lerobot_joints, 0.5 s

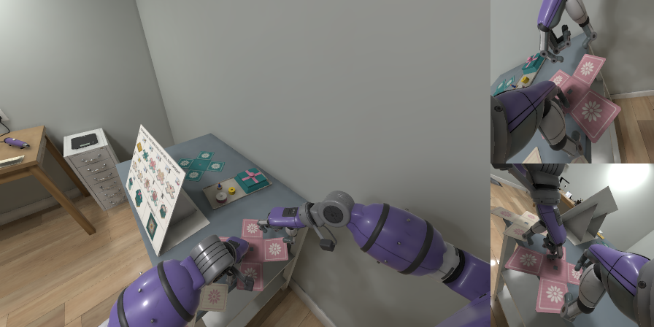R joints 22 56 -17 115 68 -48 -23, 417 -219 61, 8 9 -99, 68 72 12, 31, tips 17 15 109, 16 80 110, 6 43 74, -10 40 66. L joints 56 14 -68 101 21 -73 30, 393 -90 4, -9 7 -99, -74 66 11, 33, tips 15 -14 110, 15 -79 110, 6 -44 75, -10 -41 66. Torso joints 455. Base. Camera 156 -29 576, 76 -27 -60, -34 -94 0
{"right_j1.pos": 22.1, "right_j2.pos": 56.1, "right_j3.pos": -17.1, "right_j4.pos": 114.9, "right_j5.pos": 68.1, "right_j6.pos": -48.4, "right_j7.pos": -22.7, "right_grip.pos": 33, "right_thumb_x.pos": 16.6, "right_thumb_y.pos": 15.2, "right_thumb_z.pos": 108.9, "right_index_x.pos": 15.7, "right_index_y.pos": 80.1, "right_index_z.pos": 110.2, "right_middle_x.pos": 6.5, "right_middle_y.pos": 43.2, "right_middle_z.pos": 73.8, "right_ring_x.pos": -10.0, "right_ring_y.pos": 40.1, "right_ring_z.pos": 65.9, "left_j1.pos": 55.5, "left_j2.pos": 14.1, "left_j3.pos": -68.4, "left_j4.pos": 101.0, "left_j5.pos": 20.6, "left_j6.pos": -72.6, "left_j7.pos": 30.4, "left_grip.pos": 34, "left_thumb_x.pos": 15.1, "left_thumb_y.pos": -13.5, "left_thumb_z.pos": 109.7, "left_index_x.pos": 15.3, "left_index_y.pos": -79.3, "left_index_z.pos": 110.5, "left_middle_x.pos": 6.2, "left_middle_y.pos": -43.6, "left_middle_z.pos": 74.7, "left_ring_x.pos": -10.1, "left_ring_y.pos": -40.5, "left_ring_z.pos": 66.4, "t1.pos": 455.4, "forward.pos": 0.0, "left.pos": 0.0, "turn_left.pos": 0.0}

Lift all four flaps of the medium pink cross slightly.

{"right_j1.pos": 41.0, "right_j2.pos": 41.5, "right_j3.pos": -25.8, "right_j4.pos": 101.4, "right_j5.pos": 46.7, "right_j6.pos": -64.1, "right_j7.pos": -0.8, "right_grip.pos": 35, "right_thumb_x.pos": 15.6, "right_thumb_y.pos": 13.6, "right_thumb_z.pos": 108.9, "right_index_x.pos": 15.7, "right_index_y.pos": 80.2, "right_index_z.pos": 110.3, "right_middle_x.pos": 6.5, "right_middle_y.pos": 43.2, "right_middle_z.pos": 73.9, "right_ring_x.pos": -10.0, "right_ring_y.pos": 40.1, "right_ring_z.pos": 66.1, "left_j1.pos": 55.5, "left_j2.pos": 13.8, "left_j3.pos": -68.6, "left_j4.pos": 100.3, "left_j5.pos": 20.9, "left_j6.pos": -72.8, "left_j7.pos": 30.2, "left_grip.pos": 37, "left_thumb_x.pos": 15.1, "left_thumb_y.pos": -13.6, "left_thumb_z.pos": 109.7, "left_index_x.pos": 14.3, "left_index_y.pos": -84.7, "left_index_z.pos": 112.5, "left_middle_x.pos": 6.2, "left_middle_y.pos": -42.9, "left_middle_z.pos": 74.2, "left_ring_x.pos": -10.1, "left_ring_y.pos": -40.1, "left_ring_z.pos": 67.0, "t1.pos": 455.1, "forward.pos": 0.0, "left.pos": -0.1, "turn_left.pos": 0.0}
